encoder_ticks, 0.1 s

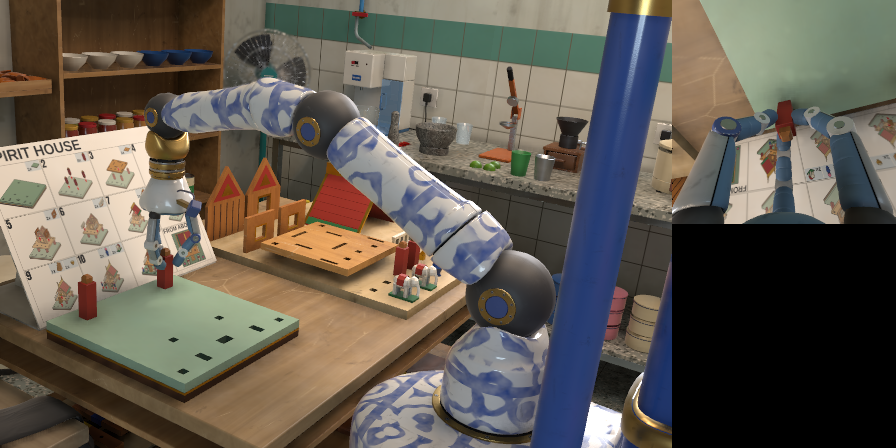R joints -2 53 -7 50 6 77 -47, 673 -8 83, -1 0 -100, 72 69 0, 20, tips 0 -17 147, 16 9 146, -16 9 146. Torso joints 492. Base. Camera -197 866 555, 49 -81 -30, -84 -54 8
2024,2657,1970,2616,2114,2928,1514,20,0,-17,147,16,9,146,-16,9,146,492,0,0,2048

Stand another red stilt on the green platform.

2024,2657,1970,2615,2114,2930,1515,6,0,-17,146,16,8,146,-15,8,145,491,0,0,2048
